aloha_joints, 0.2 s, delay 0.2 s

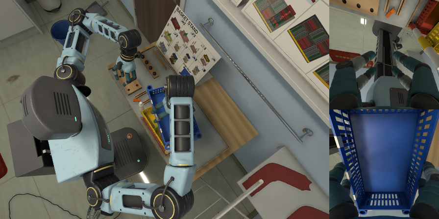R joints 129 26 -94 91 -54 103 -107, 407 -65 404, 0 0 -100, 100 -9 0, 112, tips 19 -76 124, 19 76 125, -19 76 125, -19 -76 125. L joints 92 69 -69 129 -51 106 5, 276 201 289, -35 -17 -92, 43 -90 1, 32, tips 19 24 131, 19 -24 131, -19 -24 131, -19 24 131. Torso joints 755. Base. Camera 271 -231 1066, 16 27 -95, 92 -39 4
[1.606, 1.205, -1.207, 2.259, -0.891, 1.847, 0.082, 0.29, 0.019, 0.024, 0.131, 0.019, -0.024, 0.131, -0.019, -0.024, 0.131, -0.019, 0.024, 0.131, 2.247, 0.447, -1.632, 1.582, -0.950, 1.789, -1.867, 1.00, 0.019, -0.076, 0.124, 0.019, 0.076, 0.125, -0.019, 0.076, 0.125, -0.019, -0.076, 0.125, 0.755, 0.000, 0.000, 0.000]

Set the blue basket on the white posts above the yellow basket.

[1.606, 1.205, -1.208, 2.258, -0.892, 1.847, 0.082, 0.28, 0.019, 0.024, 0.131, 0.019, -0.024, 0.131, -0.019, -0.023, 0.131, -0.019, 0.024, 0.131, 2.175, 0.475, -1.602, 1.730, -0.994, 1.719, -2.016, 1.00, 0.019, -0.049, 0.132, 0.019, 0.033, 0.134, -0.019, 0.035, 0.134, -0.019, -0.036, 0.134, 0.755, 0.000, 0.000, 0.000]
